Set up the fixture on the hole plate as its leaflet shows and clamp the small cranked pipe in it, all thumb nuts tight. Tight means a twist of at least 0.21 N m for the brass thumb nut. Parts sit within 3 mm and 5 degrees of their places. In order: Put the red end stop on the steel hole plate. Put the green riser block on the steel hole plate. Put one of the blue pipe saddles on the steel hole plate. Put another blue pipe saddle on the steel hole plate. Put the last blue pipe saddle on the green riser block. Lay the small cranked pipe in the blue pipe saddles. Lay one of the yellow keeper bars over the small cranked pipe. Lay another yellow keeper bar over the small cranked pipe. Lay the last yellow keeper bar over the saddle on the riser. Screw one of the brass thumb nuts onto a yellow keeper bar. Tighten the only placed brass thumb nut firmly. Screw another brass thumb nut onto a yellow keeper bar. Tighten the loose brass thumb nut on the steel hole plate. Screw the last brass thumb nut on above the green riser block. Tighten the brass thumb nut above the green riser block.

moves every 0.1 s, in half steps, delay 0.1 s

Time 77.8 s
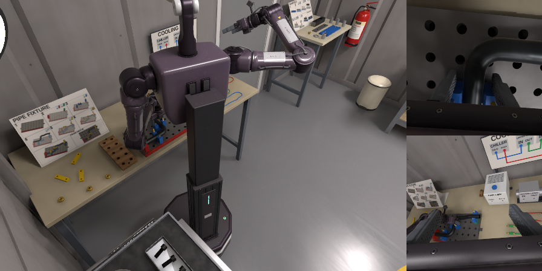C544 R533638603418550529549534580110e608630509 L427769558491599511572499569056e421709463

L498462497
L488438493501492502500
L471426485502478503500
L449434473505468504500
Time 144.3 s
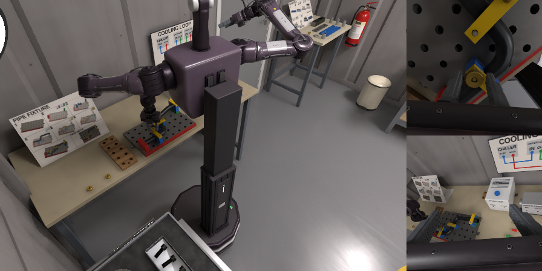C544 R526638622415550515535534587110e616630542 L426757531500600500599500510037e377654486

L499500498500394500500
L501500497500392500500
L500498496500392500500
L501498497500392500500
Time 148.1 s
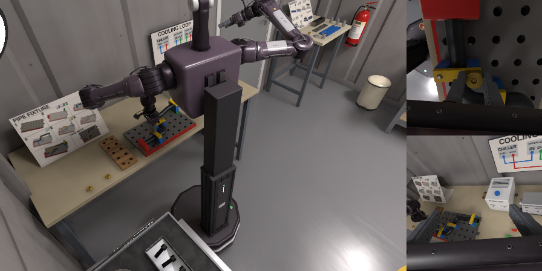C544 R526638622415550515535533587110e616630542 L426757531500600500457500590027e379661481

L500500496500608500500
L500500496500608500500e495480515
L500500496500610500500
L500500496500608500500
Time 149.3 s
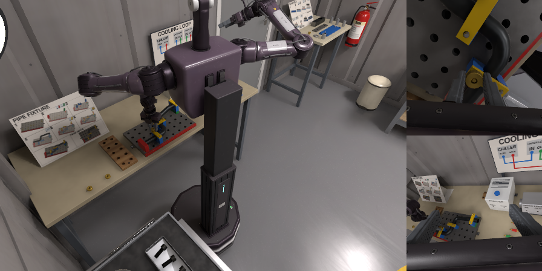C544 R526638622415550515535534587110e616630542 L426757531500600500588500452027e377650489

L500500496501608502500e500480519
L500500496500608500500
L500500496500608500500
L500500496500600500510e503476524
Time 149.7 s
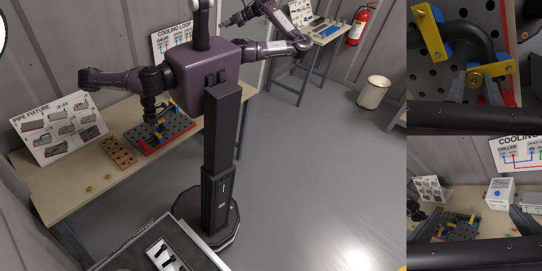C544 R526638622415550515535533587110e616630542 L426757531500600500524500403027e377646492

L498500497500562500500
hold
L498500497498502501500
hold
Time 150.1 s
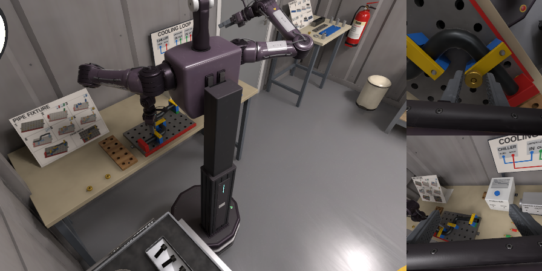C544 R526638622415550515535534587110e616631542 L426758531500600500496500400037e377643494

hold
L502498499502492499500
L502498499502454499500
L501500497500412500500
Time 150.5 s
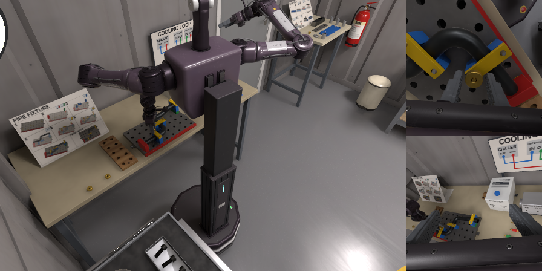C544 R526638622415550515535534587110e616631542 L426757531500600500504500400037e377643495

L498500497500396500500
L498500497500394500500
L499500498500392500500
L501500497500392500500e501518487
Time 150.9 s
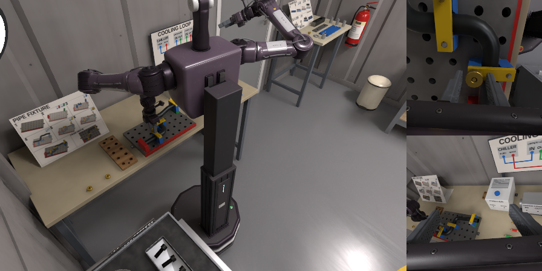C544 R526638622415550515535533587110e616631542 L426757531500600500574500433037e377648490

L501498497500392500500
L499498498500392500500
L498500497500392500500
L499500498500392500500e502514492
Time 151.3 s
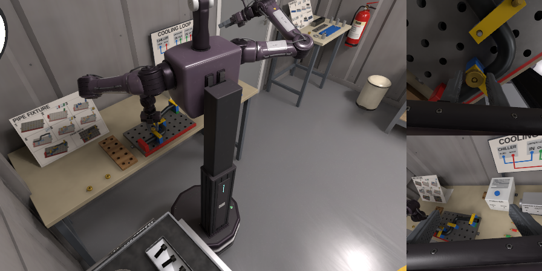C544 R526638622415550515535534587110e616630542 L426757531500600500598500520037e377654486

L501500497500392500500
L501500497501392502500
L500500496500392500500
L499498498500392500500e502512492
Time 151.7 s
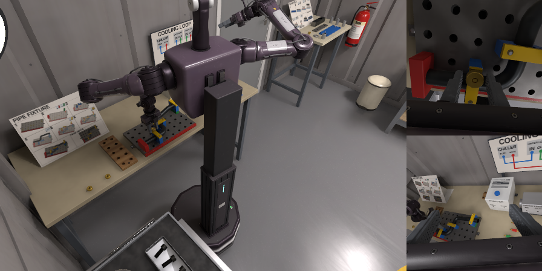C544 R526638622415550515535533587110e616630542 L426757531500600500551500586037e378657483

L499498498500392500500
L501500497500394500500
L501500497500394500500
L499500498500392500500e503512493
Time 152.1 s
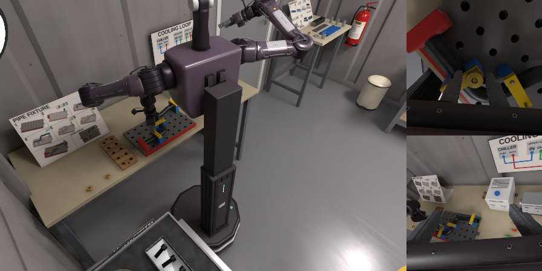C544 R526638622415550515535533587110e616630542 L426757531500600500480500598037e378660481

L498500497500392500500
L500498496500392500500
L501500497500392500500
L501500497500392500500e504512495
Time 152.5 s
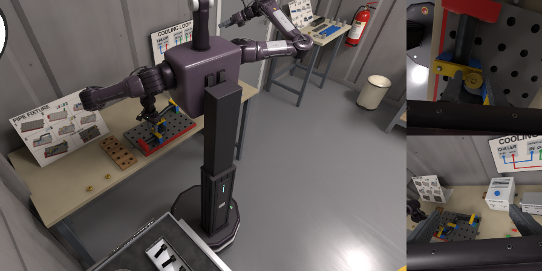C544 R526638622415550515535533587110e616630542 L426757531500600500409500542037e380664479

L501500497500392500500
L499498498500392500500
L501500497500394500500
L501500497500400500500e501506494
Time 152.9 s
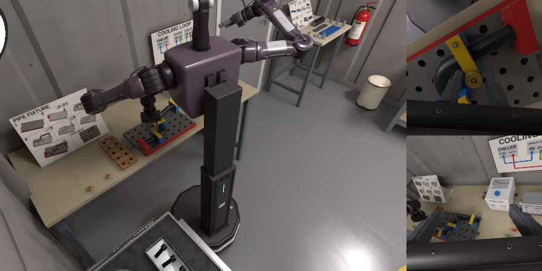C544 R526638622415550515535534587110e616630542 L426757531500600499408500461037e381667477

L501500497502438499500
hold
L499498498500498500500
L499498498500500500463
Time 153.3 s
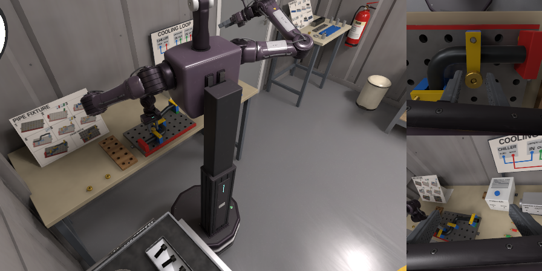C544 R526638622415550515535533587110e616630542 L426757531500600500422500437037e381667476

hold
hold
hold
hold
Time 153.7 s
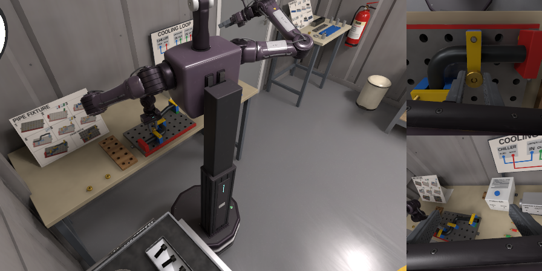C544 R526638622415550515535534587110e616630542 L426757531500600500422500437027e381667476

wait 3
L500500496500546500500
L500500496500592500500
L500500496500608500500
L500500496500608500500
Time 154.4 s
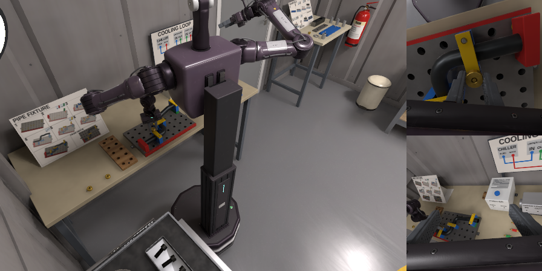C544 R526638622415550515535533587110e616630542 L426757531500600500405500468026e380666477

L500500496500608500500e495484515
L500500496498608501500
L500500496498608501500
L500500496500608500500
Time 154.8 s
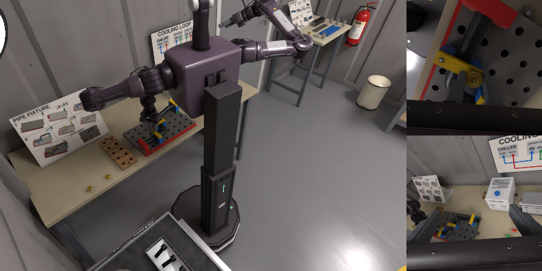C544 R526638622415550515535534587110e616630542 L426757531500600500418500557026e379662479

L500500496500608500500e494484513
L500500496500608500500
L500500496500608500500
L500500496498608501500
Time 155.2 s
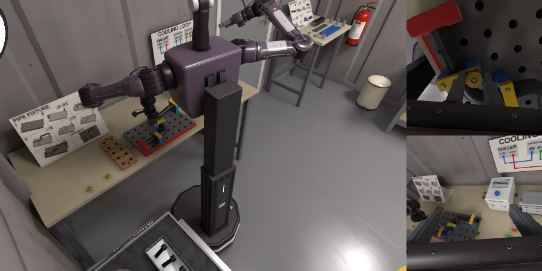C544 R526638622415550515535533587110e616631542 L426757531500600500478500597026e378660481

L500500496498608501500e497484518
L500500496500608500500
L500500496500608500500
L500500496500608500500
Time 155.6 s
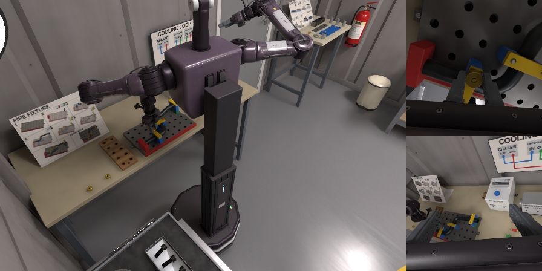C544 R526638622415550515535534587110e616630542 L426757531500600500557500582026e377657483

L500500496500608500500e499478520
L500500496498608501500
L500500496498608501500
L500500496500608500500
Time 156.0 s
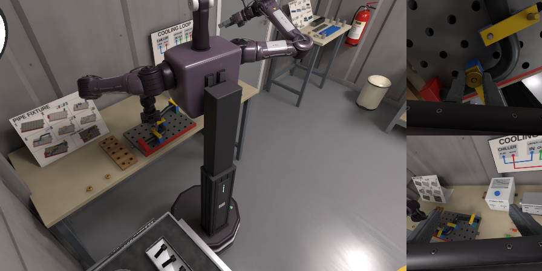C544 R526638622415550515535533587110e616630542 L426758531500600500600500502026e377652487

L500500496500608500500
L500500496500608500500
L500500496500606500500e500476522
L500500496500606500500
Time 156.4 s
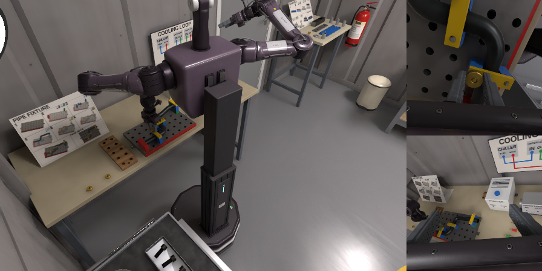C544 R526638622415550515535533587110e616630542 L426758531501600500569500428026e377648491

L501500497501608502500
L501500497501600502511
L500500496500562500500
L500500496500522500500
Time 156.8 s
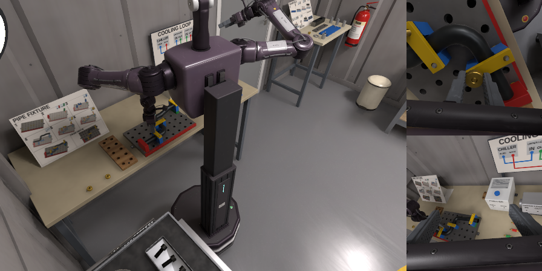C544 R526638622415550515535534587110e616630542 L426758531500600500500500400026e377644494

hold
hold
hold
hold
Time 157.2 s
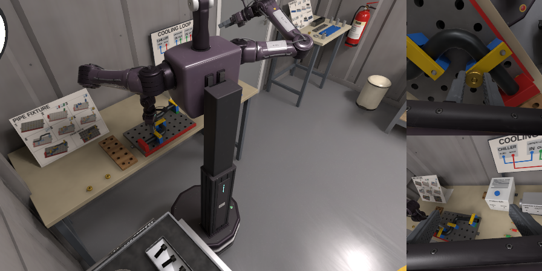C544 R526638622415550515535534587110e616630542 L426758531500600500496500400027e377644494

hold
L500500500500492500500
L500500500500454500500
L499498498500412500500
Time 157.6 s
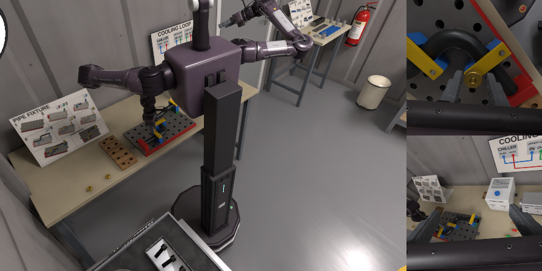C544 R526638622415550515535533587110e616630542 L426758531500600500499500400037e377644494

L498498497500394500500e499518484
L499500498501392502500
L499500498501392502500
L501500497500392500500
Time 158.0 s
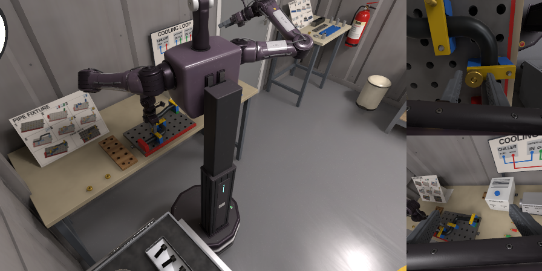C544 R526638622415550515535533587110e616630542 L426758531500600500567500426037e377648491

L499500498500392500500
L499500498502394499500e501514487
L501498497502394499500
L501498497500392500500
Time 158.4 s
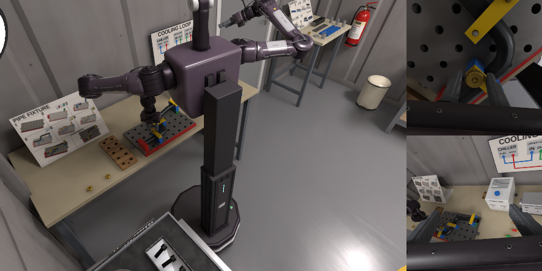C544 R526638622415550515535533587110e616630542 L426758531500600500600500500037e377653487

L499500498500392500500
L499500498500392500500
L500500496500392500500e503512493
L501500497500394500500
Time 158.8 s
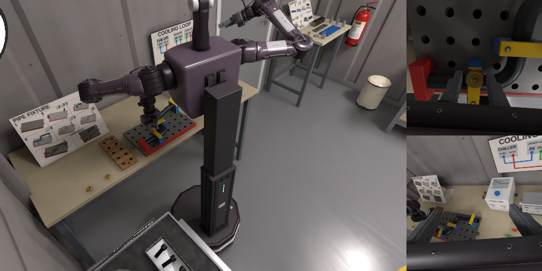C544 R526638622415550515535534587110e616630542 L426758531500600500559500581037e378657483

L499498498500394500500
L500500496500392500500
L501500497500392500500
L500500496500392500500e504510495
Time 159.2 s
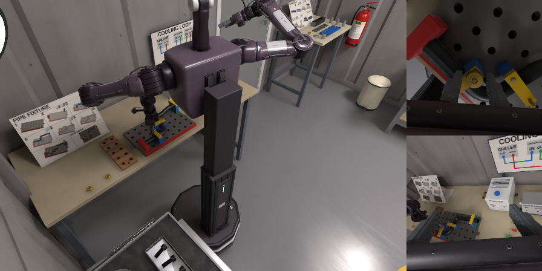C544 R526638622415550515535534587110e616630542 L426758531500600500491500600037e378660481

L499500498500392500500
L499498498500392500500
L501498497500392500500
L501500497500392500500
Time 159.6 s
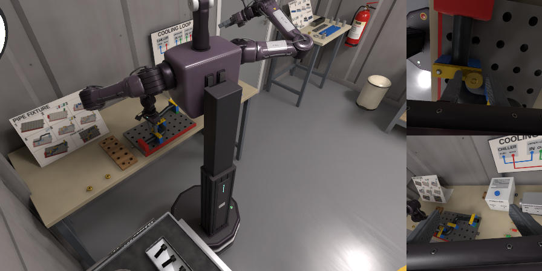C544 R526638622415550515535533587110e616630542 L426758531500600500414500551037e380664479

L500500496500392500500e503510493
L501500497502392499500
L499500498502394499500
L499500498500402500500
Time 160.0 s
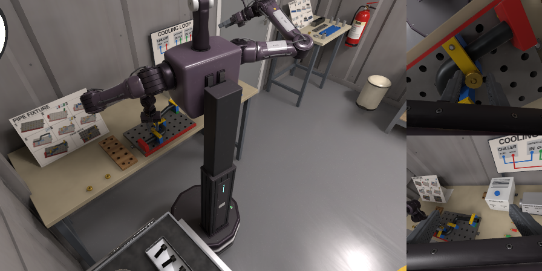C544 R526638622415550515535533587110e616630542 L426758531500600500402500480037e380666477

L499498498500438500500
L501498497
L501500497500498500500
L501500497500500500463
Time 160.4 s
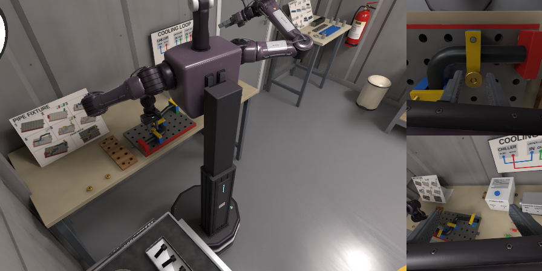C544 R526638622415550515535533587110e616630542 L426758531500600500422500437037e381668476

hold
hold
hold
hold
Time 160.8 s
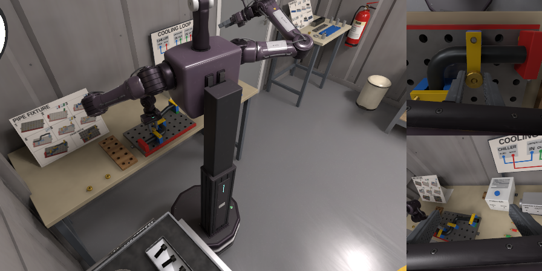C544 R526638622415550515535534587110e616630542 L426758531500600500422500437027e381668476

hold
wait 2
L498500497500544500500e495490508
L498500497500590500500
L498500497500602500500
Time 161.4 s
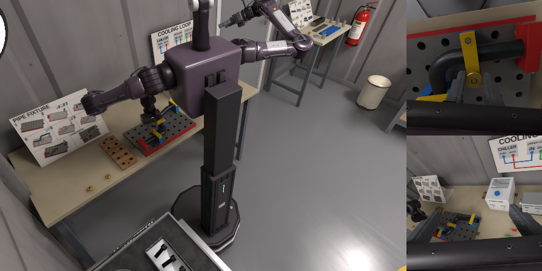C544 R526638622415550515535533587110e616630542 L426758531500600500409500458027e381667476

L499500498500602500500
L499500498500602500500
L501500497500604500500e495484515
L501500497500604500500
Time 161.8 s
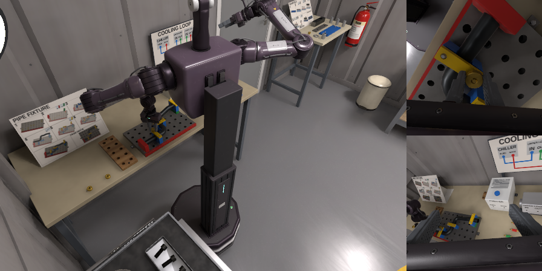C544 R526638622415550515535533587110e616630542 L426758531500600500406500535027e380665478

L501500497500602500500
L501500497500602500500
L500500496500604500500e496484512
L500500496500604500500
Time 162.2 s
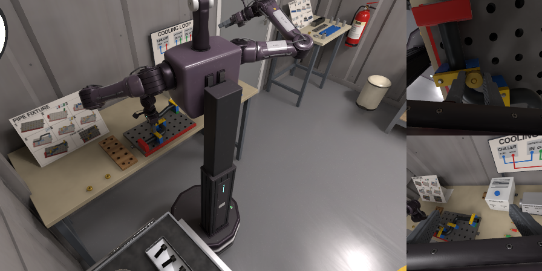C544 R526638622415550515535533587110e616630542 L426758531500600500469500595027e378661481

L500500496500602500500
L500500496500604500500
L500500496500604500500
L500500496500604500500e497482518
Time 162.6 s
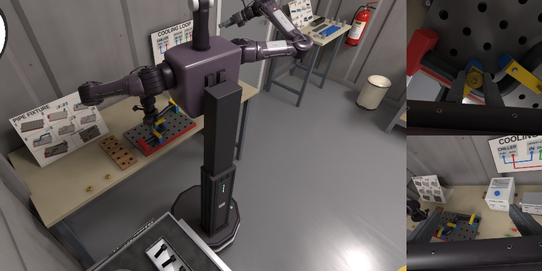C544 R526638622415550515535534587110e616630542 L426758531500600500546500589027e378658483

L500500496500602500500
L500500496501602502500
L500500496501604502500
L500500496498604501500
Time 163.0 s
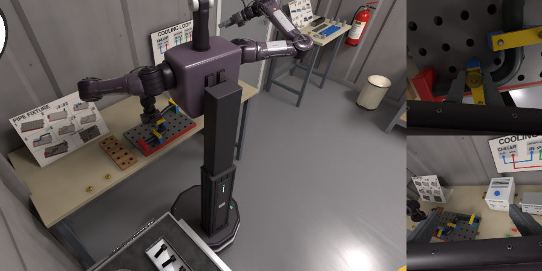C544 R526638622415550515535534587110e616630542 L426758531500600501596500529027e377654485

L500500496498604501500e500482522
L500500496500602500500
L500500496500602500500
L500500496500602500500e501480521
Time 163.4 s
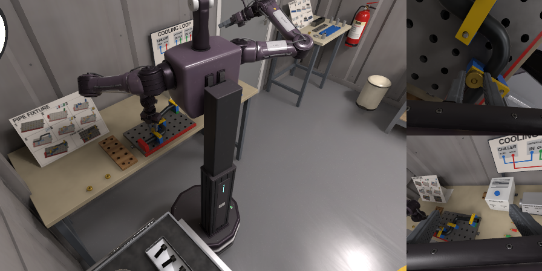C544 R526638622415550515535534587110e616630542 L426758531500600500588500452027e377650489

L500500496500604500500
L500500496501604502500
L501500497500596500500
L502500496500562500500
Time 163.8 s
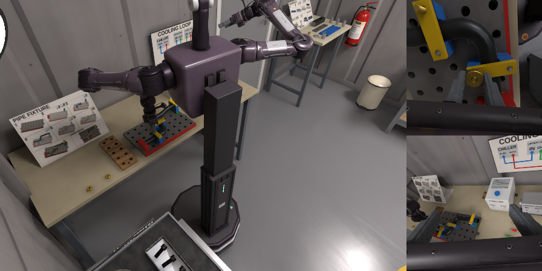C544 R526638622415550515535533587110e616630542 L425758531500600500530500405028e377646492

L502500496
hold
L501500494499502498500
hold
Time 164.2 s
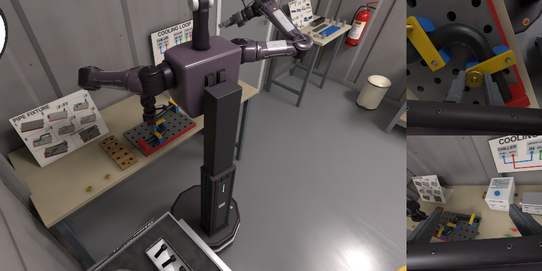C544 R526638622415550515535534587110e616630541 L426758531500600500521500402027e377646493

hold
L501500494500514500500
L501500494500524500500
L501500494500518500500
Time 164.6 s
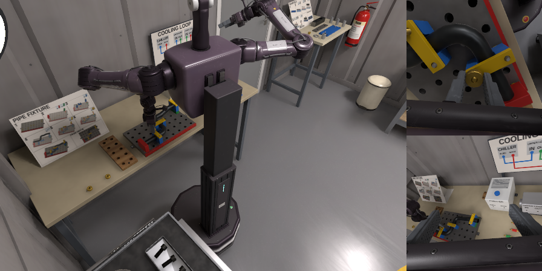C544 R526638622415550515535534587110e616630541 L426758531500600500511500401027e377645493

hold
hold
L501500494500512500500e502492511
L501500494500524500500
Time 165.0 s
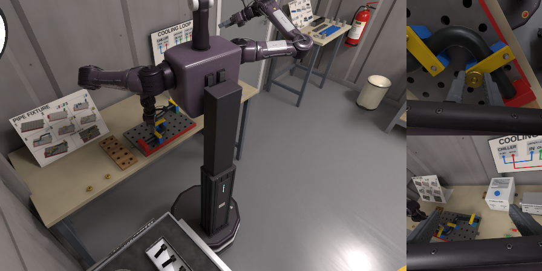C544 R526638622415550515535533587110e616630541 L426758531500600500504500400027e377644494

L501500494500518500500
hold
hold
L500500496499502498517
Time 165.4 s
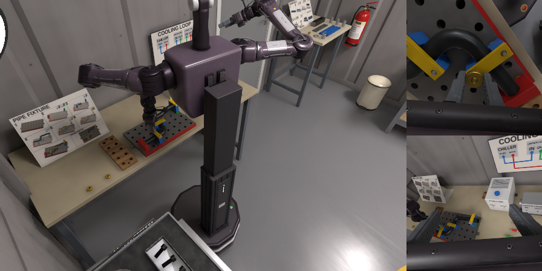C544 R526638622415550515535534587110e616630541 L426758531500600501497501400026e378644495

hold
hold
L501498497
L499498498500494500500
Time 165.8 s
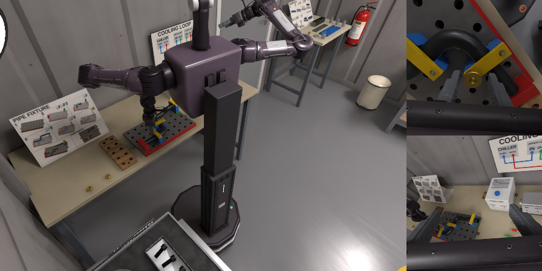C544 R526638622415550515535533587110e616630542 L426758531501600500496500400044e377644495

L500498500500454500500
L499500498500412500500
L499500498500396500500
L498500497500392500500
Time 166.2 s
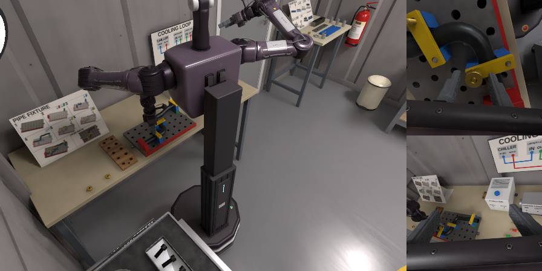C544 R526638622415550515535534587110e616630542 L426758531501600500549500413044e377647491

L499500498500392500500
L501500497500392500500e501516490
L501498497500392500500
L499494498500398500500
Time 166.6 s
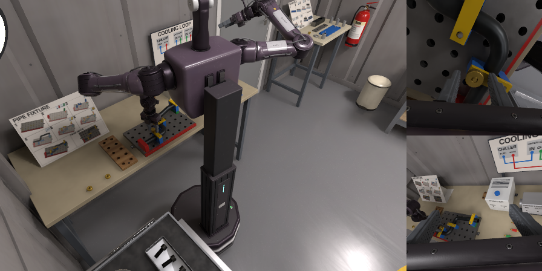C544 R526638622415550515535533587110e616630542 L426758531500600500598500479044e377651488

L498476501500426500500
L495454508500456500500
L486440530500468500500
L478438555500470500504
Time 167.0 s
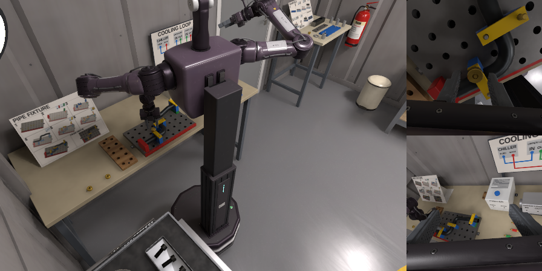C544 R526638622415550515535533587110e616630542 L424749535500600500598499522044e376650486

L477456557498470501500
L480478546498472501500
L487492525500484500500
L496498505
